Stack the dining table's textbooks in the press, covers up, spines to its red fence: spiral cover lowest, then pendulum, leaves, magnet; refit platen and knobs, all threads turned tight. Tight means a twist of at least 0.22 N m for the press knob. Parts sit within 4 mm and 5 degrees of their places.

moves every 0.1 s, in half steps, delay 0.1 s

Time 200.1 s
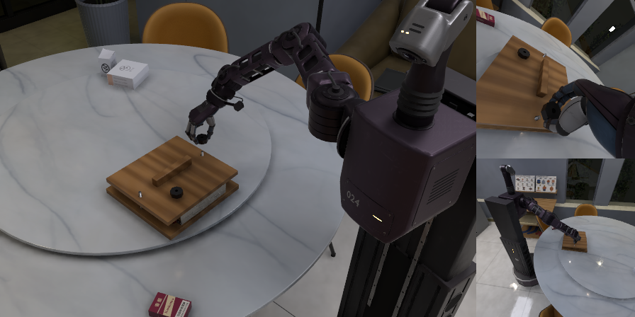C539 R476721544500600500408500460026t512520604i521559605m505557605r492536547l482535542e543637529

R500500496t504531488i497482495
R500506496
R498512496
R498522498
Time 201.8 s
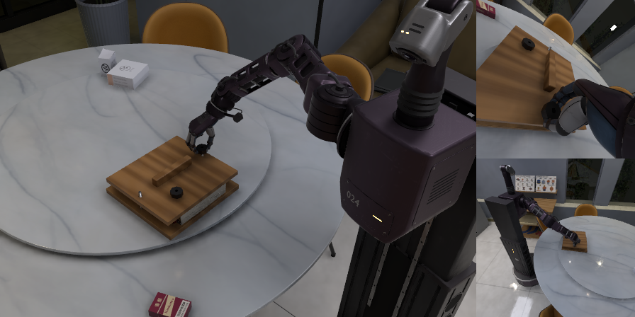C539 R476730544500600500408500461026t513520604i520559606m504557605r492536547l482535542e540645528

R500502498
R500506498
R500508496
R500508496
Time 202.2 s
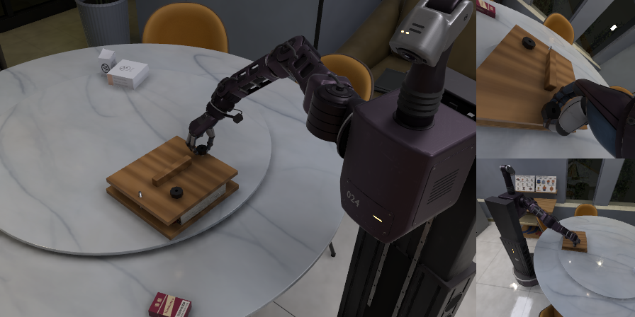C539 R476731544500600500408500461026t513520604i520559606m504557605r492536547l482535542e540645528

Rt503531488
R500504496
hold
hold
R500502498500518498500
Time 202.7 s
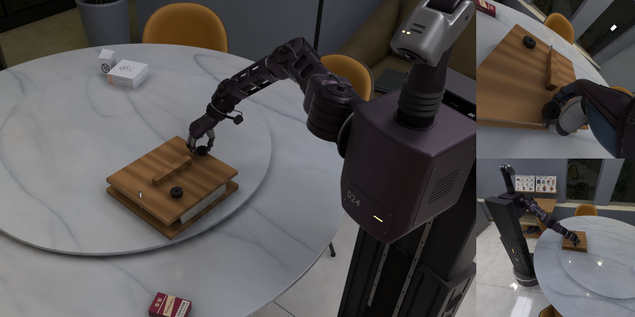C539 R476732544499600500408500461026t513519604i520559605m504557605r492536547l482535542e540646528

R500502498500542498500
R500504498500572500500
R498502498500598500500
R498502498500612500500t503532487i498482494m501488495
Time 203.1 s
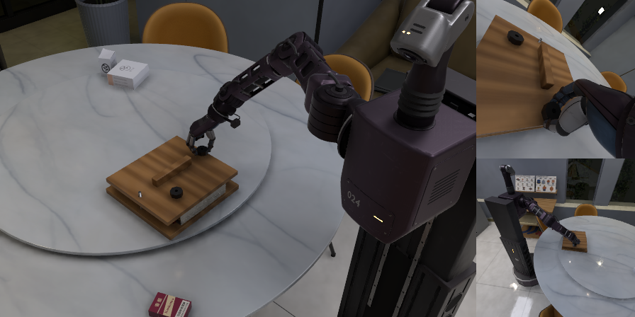C539 R476732544500600500401500486026t512519604i520558605m504557605r492536547l482535542e541642529

R498502498500616500500
R500502498500616500500
R500502498502616500500t506532488i497485495m499489496
R502502498502616498500
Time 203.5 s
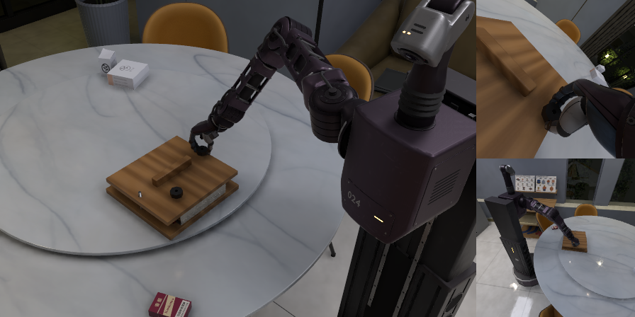C539 R476732544499600499428500570026t508519604i521556605m506557605r492536547l482535542e529632527

R502502498500616498500t509531489
R502504498500616498500
R502502498500616498500t508532488m500488496
R500502496500614498500t508533487i498484495e427522465
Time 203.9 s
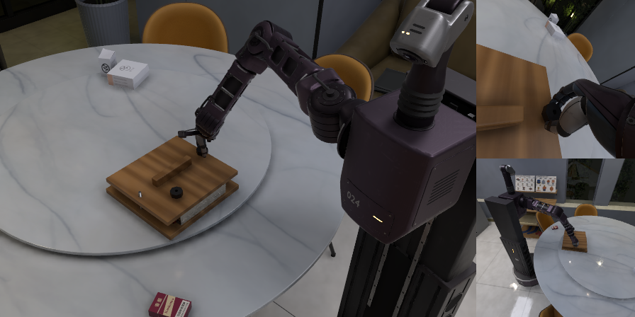C539 R476732544499600500492500600026t510518604i519557605m505557605r492536547l482535542e520634523

R500502496502610500500
R500502494502590500500
R498502496500562500500
R498502496500532500500t508531488m500487495
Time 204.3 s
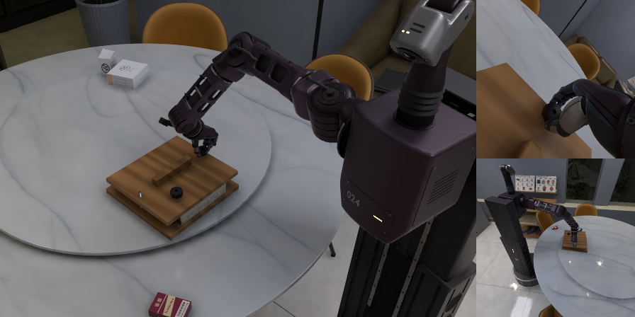C539 R476732544500600500561500579026t510519604i520558605m505557605r492536547l482535542e508638517

R500502496500512500500
hold
R498502498
hold
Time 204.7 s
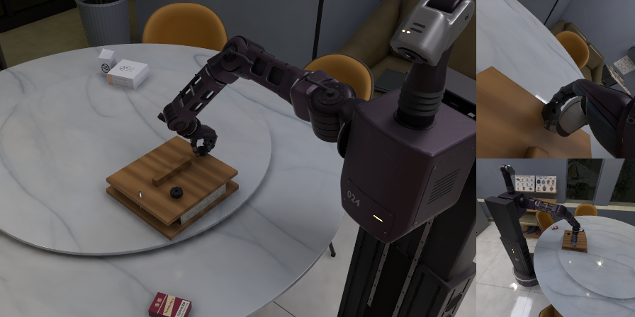C539 R477732543500600500572500570026t511519604i520558605m505557605r492536547l482535542e505640515

Rt507530489m500488496
Rt504516496i499491498m500494498
Rt499500500i500499500m500499500
R498502498500490500500t500498500i500502500m500502500
R498502498500472500500t500496500i499504500m500504500
R500502498500444500500t501490500i499510500m500510500r500500501l500500501
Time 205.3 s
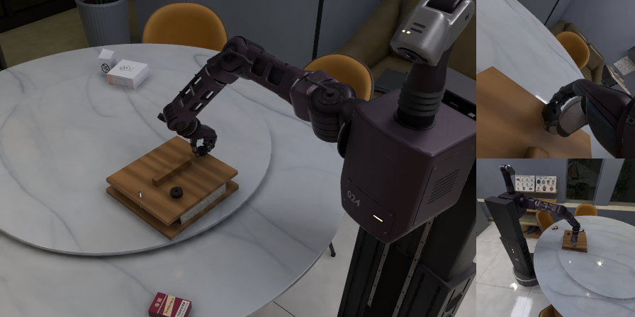C539 R476732544500600500570500571030t510517604i520559606m505559605r492536547l482535542e505640516

R500500498500416500500t502492500i500510500m500511500r500498505l500498504
R502498498500396500500t501496500i500505500m500506500r500499504l500499503
R502496498500388500500t501501500m500501500r500498504l501498504
R502496498500384500500i500498500m500498500r500499504l500500503
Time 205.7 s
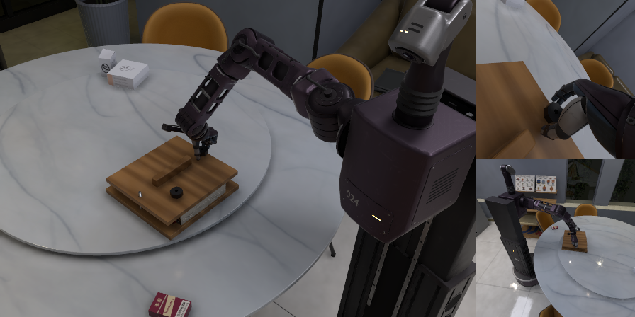C539 R476733544500600500523500597048t512509604i520569606m505570605r492534550l481534545e513636520

R500498498500386502500
R500498498500386502500r500500503l500500501
R500498498498386500500l501499502
R502496498498386500500
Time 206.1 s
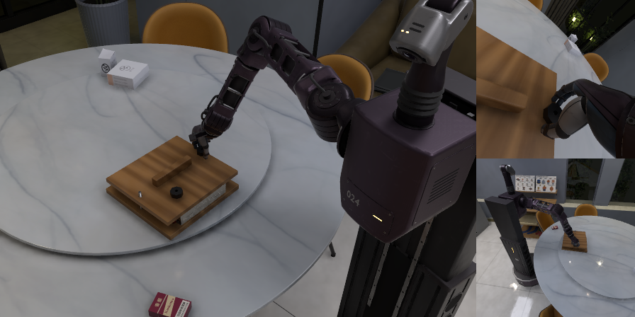C539 R475732544499600501444499583044t512511604i520567606m505568605r492533554l482534548e522630524

R502496498500386500500
R504498498500386500500
R506500500500388500500
R506502500500404500500
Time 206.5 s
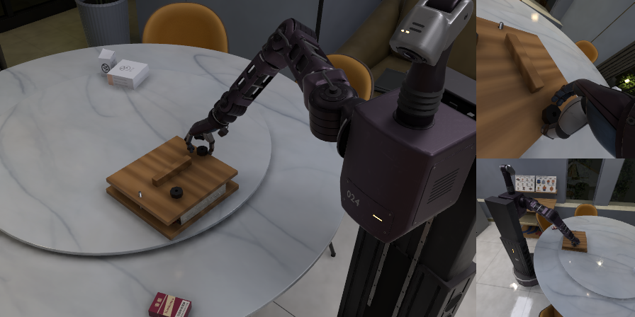C539 R475732543500600500401500516044t512511604i520567606m505568605r492533555l482533550e539636529

R504502498500428500500
R500498498500456500500
R500498498500480500500
hold
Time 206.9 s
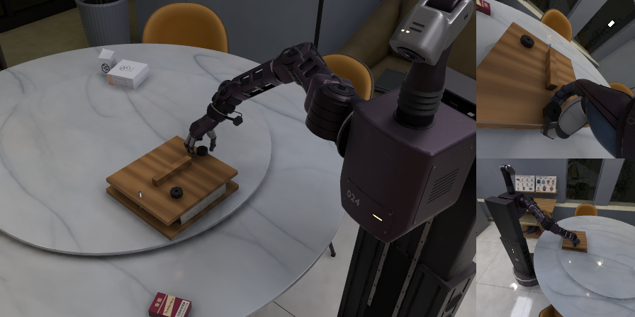C539 R476732544500600500407500462044t512511604i520567606m505568605r492533555l482533550e544650528

hold
hold
Rt500512500i500488500m500488500
hold
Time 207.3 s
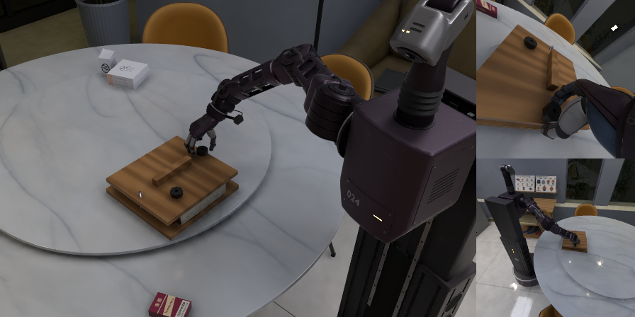C539 R476732544500600500408500460044t512511604i520567606m505568605r492533555l482533550e544650528

R498498496500502500500t500511500i500493499m500490500
Rt500501500i500497499m500499500
R500498498t501516496i499490497m500493497r500500499l500500499
R500498498500504500500t503531488i498483495m500486493r500500498l500500498
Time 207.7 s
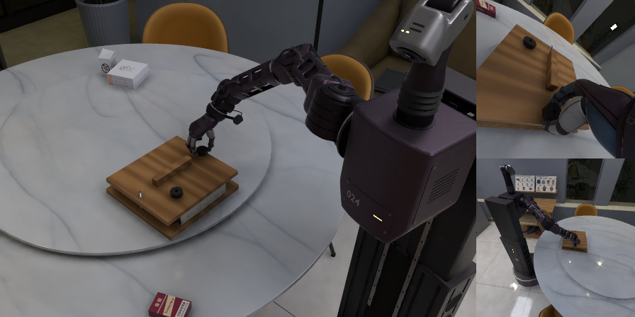C539 R476732544500600500408500461030t512517605i520560606m505559606r492533555l482533550e543650528

R500498498500518500500t505540481i497478492m499481491r500500497
R500498498502538500500l501500498
R498498498502570500500i497477492m499480491r500500498l501500498
R496496498500598500500r500500498
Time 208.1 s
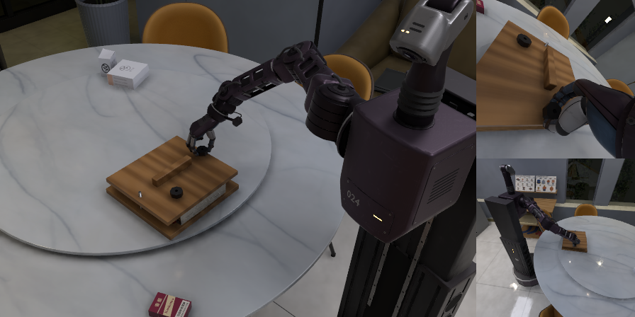C539 R476732544500600500404500473026t513520604i520558605m504558605r492533553l482533548e545648528

R496496498498610502500t503538482i497478492m501481491r500500498l500500498
R496496498500614502500t503536484i497480493m502483493r500500498l500500498
R498496498502616500500t502534486i498483494m501486494r500500498e398452471
R498498498502616500500t503532488i498485495m500487495r499500498l500501498
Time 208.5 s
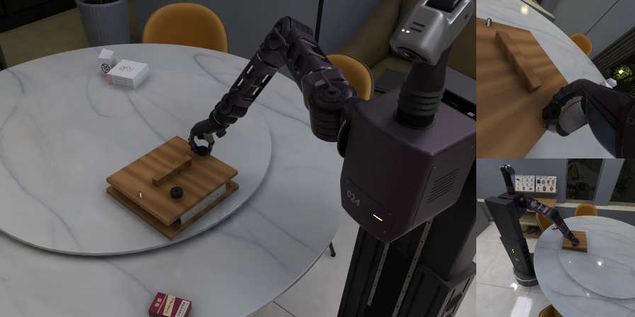C539 R476732544499600499411500545026t513518605i520557605m505557605r492533550l483533545e531631527

R500498498502614500500t504529490i497487496m499488495r499501498
R500498498500614498500t505526492i497489497m500489496
R500498498500614498500t505524493m500489496r500501499l500501499
R500498498500612498500r500501499
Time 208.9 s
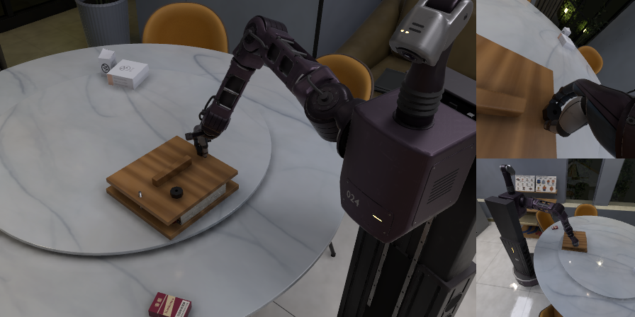C539 R476732544499600500473500596027t511518604i520557606m505558605r491534548l482534543e517630522

R500498498500612500500
R500498496500608500500
R498498496500588500500t504528491i498486496m500488495r500501500
R498498496500558500500t504530489i498485495m500487494
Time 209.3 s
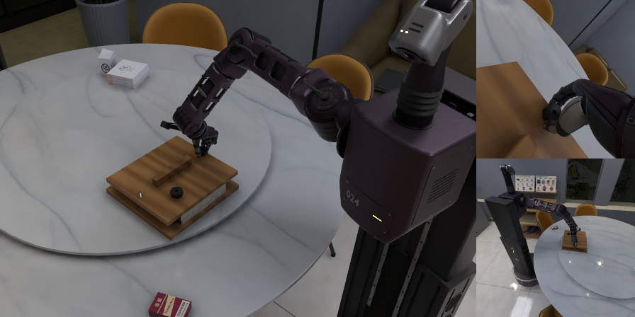C539 R476732544500600500550500586027t512518604i520557606m505558605r492535547l482535543e508636517

R498498496500530502500t505531489i498484495m499486494
Rt505531488r500501499
Rt506532488m499485494
R500498498500500500500
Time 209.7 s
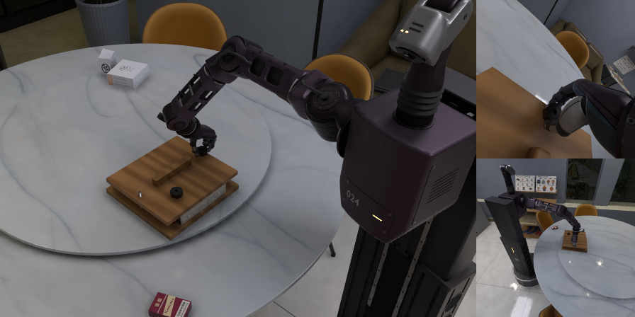C539 R476732544500600500572500569027t511519604i521557606m505558605r492536547l482535543e505639515

R500498498
Rt505531489
Rt503516496i498492498m500492497
Rt500500499i500499500m500499500
R500498498500490500500t500498500i500502500m500502500
R500498498500472500500t500496500i500504500m500504500
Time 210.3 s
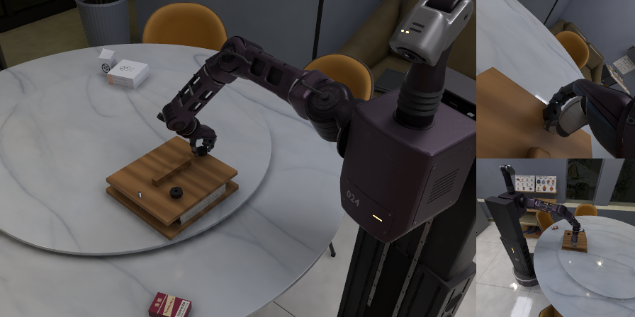C539 R476732544500600500572500570029t511517604i520558606m505559606r492536547l482535543e504639515

R500498498500444500500t501492500i500511500m500510500r500500501l500500501
R502498498500414500500t501493500i500509499m500510499r500498505l500499504e538476525
R502498498500396500500t501497500i500505499m500505499r500499504
R502498496500388500500m501500500r500498504
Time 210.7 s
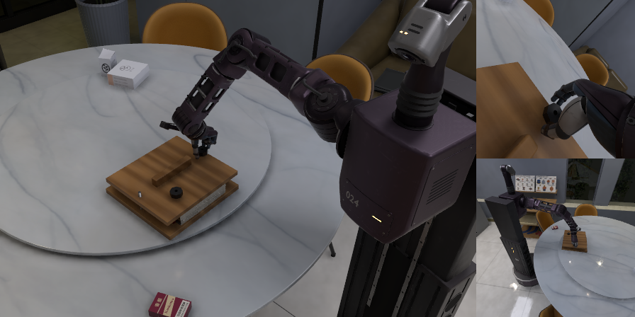C539 R476732544500600500532500595046t512510604i520568605m505569605r492535550l482534545e509636518

R500498498500388500500r500499504l501498503e542472521
R500498498500386500500t500501500r500499504
R500498498498386502500r500500503l500499502
R502498498498386500500
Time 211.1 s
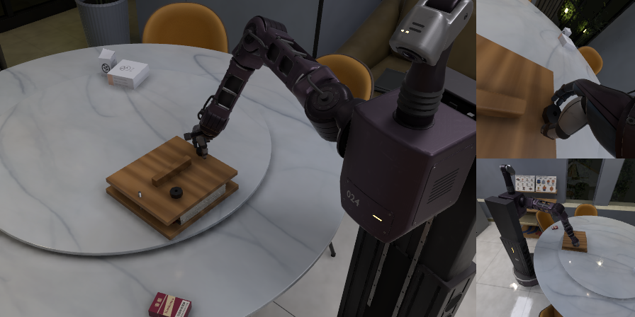C539 R475732544500600501453499588045t512511604i520568605m506568605r492533554l483532549e518630523

R502498496500386500500l500501501
R502498498500386500500
R504500500500388500500
R508502501500388500500
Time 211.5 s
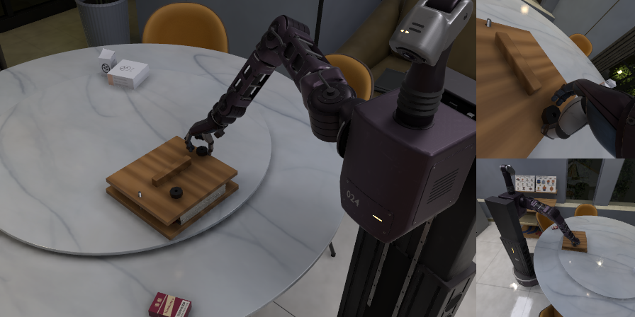C539 R475732543500600500403500526045t512511604i520568605m506568605r492534555l482533550e532631527

R508504499500402500500
R504502498500428500500
R498498498500456500500
hold
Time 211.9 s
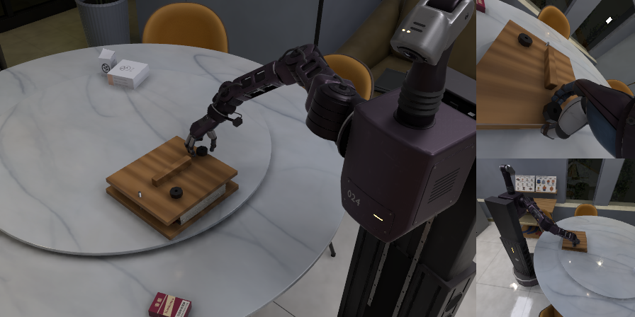C539 R476732544500600501407500464045t512511604i520568605m506568605r492534555l482533550e546650528

R500498498498496500500
hold
R500498498
Rt500506500i499494500m500494500
